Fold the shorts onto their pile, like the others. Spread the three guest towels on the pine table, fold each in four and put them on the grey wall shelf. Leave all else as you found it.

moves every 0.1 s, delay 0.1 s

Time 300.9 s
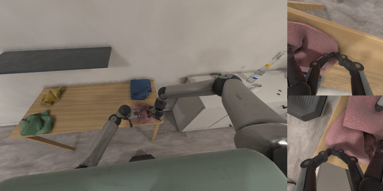C553 R528687336497600504436495577000t500484643i523602630m500495642r477599632e591574319 L472688335498596527405506468000t500508645i523397629m500494648r477399630e435637239 E494552

Ri500494505r500494505 Lt500481490i500506505m500531481r500503503
Rr500493505 Lt500475485m500538472r500506505
Rt500521490i500494505r500493504 Li500506505m500537473r500506505
Ri500494505r500493504 L499502499500500500500i500506505r500507505
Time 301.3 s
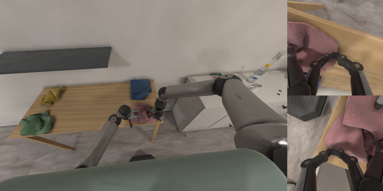C553 R528687336496600504436494577000t500484643i523601631m500495642r477591638e591574319 L472688335498596527405507468000t500506644i523402633m500496647r477402634e435637238 E494552

Ri500494505r500493504 Li500506505r500507505
Rr500493504 Li500506505
Ri500494505r500493504 Li500507505r500506504
Rr500493503 Lr500506504
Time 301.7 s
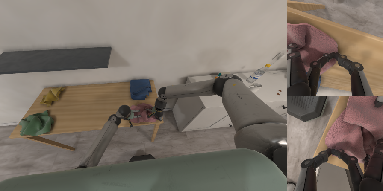C553 R528687336496600504436494577000t500484643i523600631m500495642r477583642e591574319 L472688335498596527405507468000t500506644i523406636m500495647r477408638e435637238 E494552

Ri500494505
hold
Ri500493506 Li500504502
Ri500491507 Lr500503502
Li500504503
Li500506504
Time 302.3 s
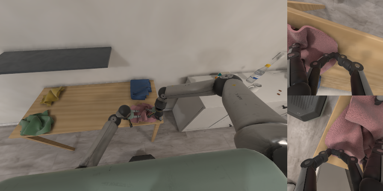C553 R528687336496600504436494577000t500484643i523599633m500495642r477577645e591574319 L472688335498596527405507468000t500506644i523411639m500495647r477411640e435637238 E494552

Ri500491506 Lr500502501
Li500501500
hold
Ri500493505 L499503499r500503502e496498508
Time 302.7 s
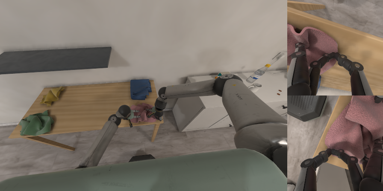C553 R528687336496600505436494577000t500484643i523596634m500495642r477577645e591574319 L472688335498596527405507468000t500506644i523415642m500495647r477412640e435637238 E494552

Lr500504502e494497513
Le495497513
Ri500493505 Le496497513
Lr500504502e495497515
